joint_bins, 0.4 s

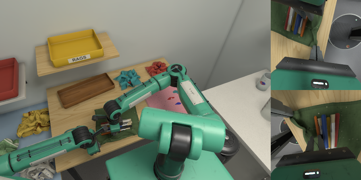R joints 90 11 -98 111 86 -81 19, 426 68 29, 1 4 -100, 99 -15 1, 15. L joints 89 60 -100 144 71 -69 -4, 380 172 34, 17 -24 -96, -98 0 -18, 2. Torso joints 626. Base. Camera -68 157 921, 61 -27 -74, -39 -92 1

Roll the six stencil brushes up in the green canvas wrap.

127 128 128 128 127 128 128 35 128 128 128 128 128 128 128 7 128 128 128 128
